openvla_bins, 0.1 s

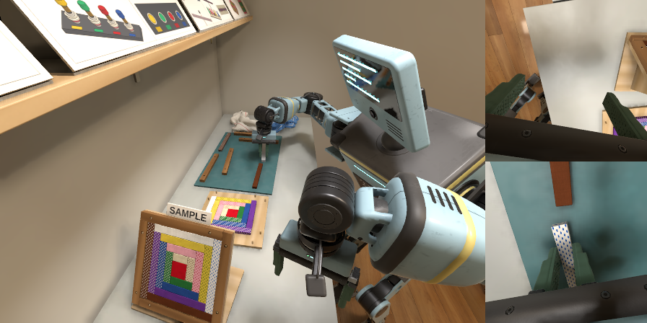R 103 -35 1202, 3 83 55, -100 -2 9, 19. L 124 225 453, 3 83 55, -86 -26 44, 110. Base. Camera 666, -3 -84 -55

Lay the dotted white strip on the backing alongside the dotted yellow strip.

127 119 119 128 123 125 30 128 128 128 128 128 128 255 128 128 128
